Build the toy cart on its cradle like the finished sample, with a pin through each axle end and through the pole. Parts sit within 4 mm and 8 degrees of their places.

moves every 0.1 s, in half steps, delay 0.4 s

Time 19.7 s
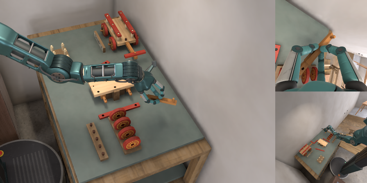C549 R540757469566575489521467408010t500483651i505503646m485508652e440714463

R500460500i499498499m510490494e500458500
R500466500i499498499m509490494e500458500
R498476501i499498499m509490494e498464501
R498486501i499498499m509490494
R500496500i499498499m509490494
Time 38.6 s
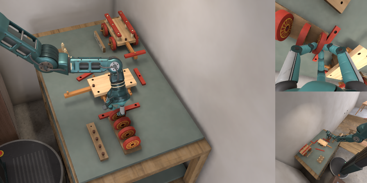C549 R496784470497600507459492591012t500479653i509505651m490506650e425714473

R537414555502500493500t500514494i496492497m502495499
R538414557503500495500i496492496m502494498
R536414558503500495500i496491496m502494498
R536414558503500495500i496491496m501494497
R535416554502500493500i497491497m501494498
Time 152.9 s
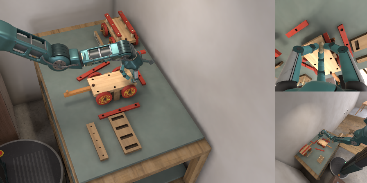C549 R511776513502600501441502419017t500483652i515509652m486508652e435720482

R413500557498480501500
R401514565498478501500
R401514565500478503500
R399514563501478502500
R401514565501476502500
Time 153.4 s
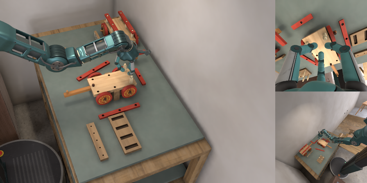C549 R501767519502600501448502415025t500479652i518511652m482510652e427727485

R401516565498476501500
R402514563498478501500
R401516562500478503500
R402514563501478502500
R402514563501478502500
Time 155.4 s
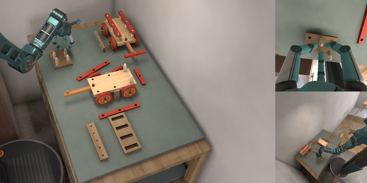C549 R421781570500600500507500400025t500479652i518511652m482511652e390743498

R502534499t500504500i496498500m505497500
R500526500t500504500i496498500m505497500
R500514500t500504500i496498500m505497500
Rt500499500i498499500m501500500
Rt500503498i495497497m506497496
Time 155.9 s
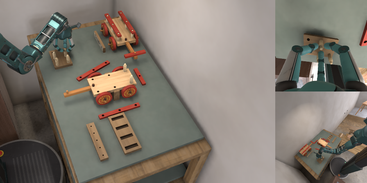C549 R422788570500600500507500400017t500483652i515509652m485508653e389744497

Rt500508496i490494494m511494493
Rt500511495i487492492m514492492
R500500500
R500496500
R500480500
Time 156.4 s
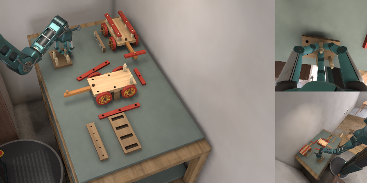C549 R422791570500600500507500400012t500485652i513507652m489507652e389744496

R502458499
R514432492
R529420479
R554434459
R576462441
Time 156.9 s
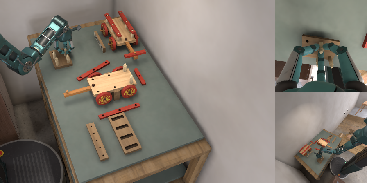C549 R422788569500600500507500400010t500486652i512507652m489506652e389744497

R590482433
R591490432
R591492432499502498500
R591492432
R590492433
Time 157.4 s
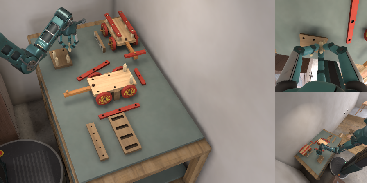C549 R434774560500600501507501400010t500486652i512507652m489506652e397742496

R591492432
R591492432
R591492432
R590492433
R585494437
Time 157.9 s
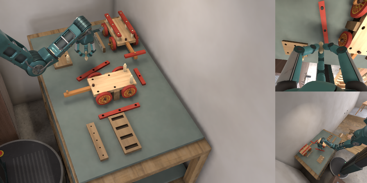C549 R457772543500600500506500400010t500486652i512507652m489506652e409739491

R562506453
R536516471
R514516489
hold
R500500500
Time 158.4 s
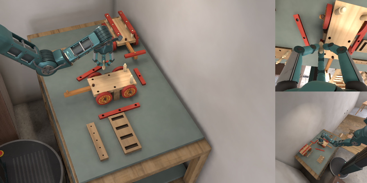C549 R480770526500600500506500400010t500486652i512507652m489506652e422731486

hold
R500500500500502500500
R500502500499502498500
hold
R499502498500500497500
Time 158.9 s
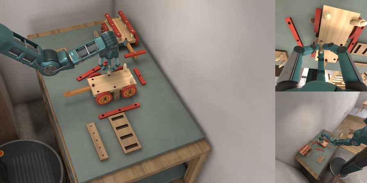C549 R483772524501600500506500400010t500486652i512507652m489506652e423731485

R500504500
R500508500
R500510500
R500512500
R500512500
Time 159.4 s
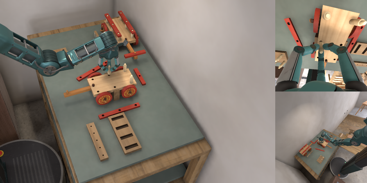C549 R483773524502600500505500400010t500486652i512507652m489506652e422732485

R500512500
R500510500
Ri488492493m512492493
R500500500i488492493m512492493
Ri488492493m512492493
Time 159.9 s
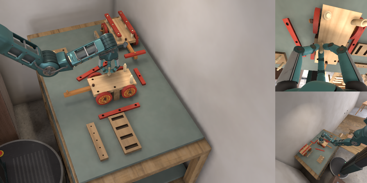C549 R483776524502600500505500400010t500486652i512507652m489506652e422732485

Rt500509496i489492494m511493494
Rt500504498i495496497m505497497
R500500500500498500500t500499500i501500500m499500500
Rt500499500
Rt500498500i501501500m499501500
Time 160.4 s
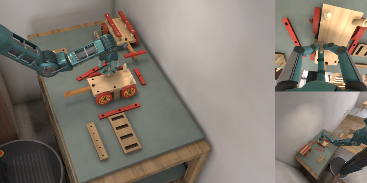C549 R483776524502600500505500400010t500486652i512507652m489506652e422732485

Rt500498500i502501500m498501500
Rt500496500i503502500m497502500
R500486500t500497500i503502500m496502500
R500466500t500500501i501500500m498501500
R489452506t500498500i502501500m497502500
R473452514i502501500
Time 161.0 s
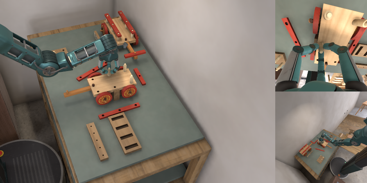C549 R483777524502600500506500400016t500483652i514508652m487508653e422732485

R446470528t500498500
R421494543
R406512550500498503500
R403518552
R403518552
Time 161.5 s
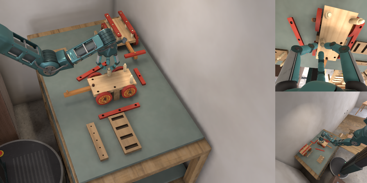C549 R480767525502600500506500400024t500479652i518510652m482510653e420733486

R403518552
R403516552
R403516552
R403516552
R405516551
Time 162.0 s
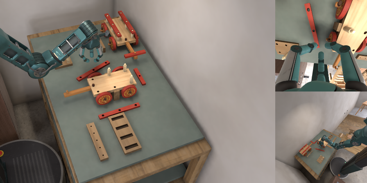C549 R456770538502600500507500400025t500479653i518511652m482510653e404742489

R403516552
R405516551501500502500
R405516551
R406516550
R428522538
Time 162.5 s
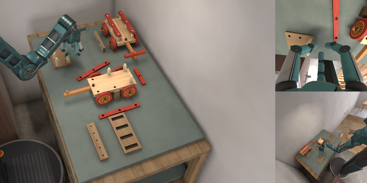C549 R431774551502600500507500400025t500479653i518511652m482510653e391746490

R455528524
R480522511
hold
R500502500
hold
